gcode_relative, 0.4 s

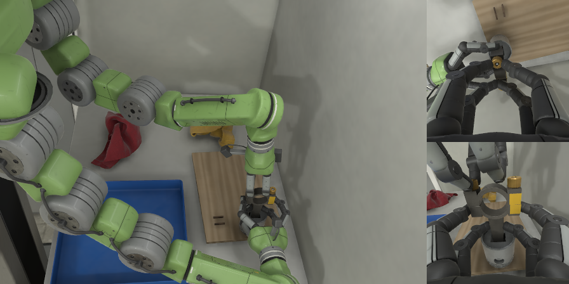R 587 -130 121, 6 99 -9, 100 -6 -4, 66, tips 17 -45 146, 18 37 145, -18 14 145, -18 -19 147. L 575 -125 188, 15 -5 -99, 30 95 0, 10, tips 20 11 146, 18 -15 147, -18 -5 145, -18 5 145. Base. Camera 275 -760 1011, 18 69 -71, 98 -15 10

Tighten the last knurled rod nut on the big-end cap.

T1 G91 G1 X0.0 Y0.0 Z0.0 A0.0 B0.0 C0.0 S51.6
T1 M100 (index) 0.0 -0.1 -1.0
T1 M100 (middle) 1.0 -0.1 0.0
T2 G91 G1 X-2.3 Y-3.6 Z0.0 A0.1 B-0.1 C-14.5 S0.0
T2 M100 (index) 1.0 -1.0 0.0
